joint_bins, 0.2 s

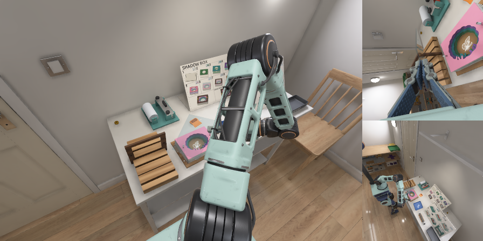R joints 44 55 -37 109 -106 -103 -98, 350 -255 213, 67 65 -36, -2 -47 -88, 2. Torso joints 430. Base. Head -29 46. Camera -9 96 767, 61 -33 -72, -48 -88 0

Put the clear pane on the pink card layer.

173 149 169 127 145 134 136 0 127 128 128 128 128 128
